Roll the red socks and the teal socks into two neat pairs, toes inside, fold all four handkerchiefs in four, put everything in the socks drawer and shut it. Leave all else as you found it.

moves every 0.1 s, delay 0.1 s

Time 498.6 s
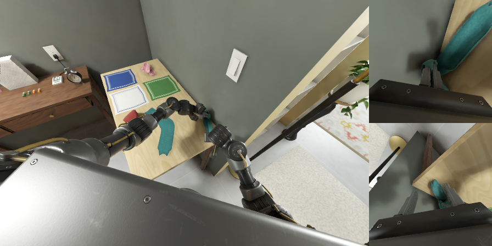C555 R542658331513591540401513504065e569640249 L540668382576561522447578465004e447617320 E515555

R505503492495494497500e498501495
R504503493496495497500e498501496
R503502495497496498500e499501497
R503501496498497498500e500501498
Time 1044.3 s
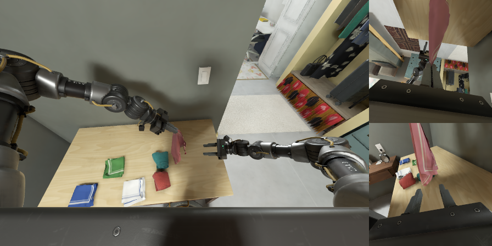C552 R528674333407534511512500599044e622599294 L490627335571571495507500600002e391543320 E500552

hold
hold
hold
hold
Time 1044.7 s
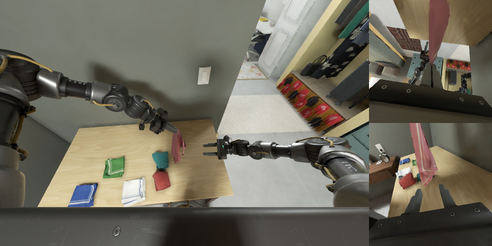C552 R528674333407534511512500599044e622599294 L490628336571571494508500600002e391543320 E500552

hold
hold
hold
hold
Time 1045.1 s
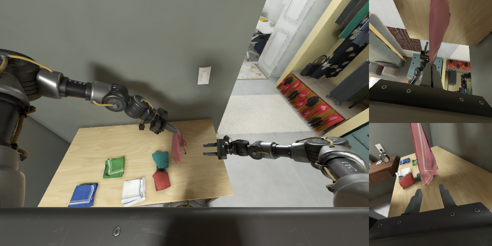C552 R528674333407534511512500599044e622599294 L490628336571571494508501600002e391543320 E500552

hold
hold
hold
hold
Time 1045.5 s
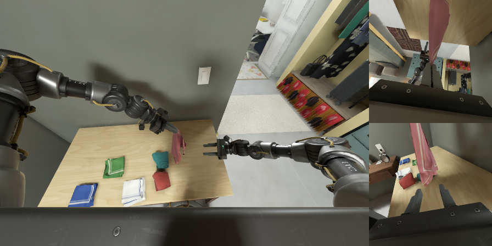C552 R528674333407534511512500599044e622599294 L490628336571571494508500600002e391543320 E500552

hold
hold
hold
hold
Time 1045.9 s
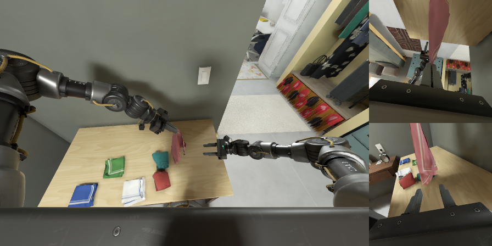C552 R528674333407534511512500599044e622599294 L490628336571571494508500600002e391543320 E500552

hold
hold
hold
hold
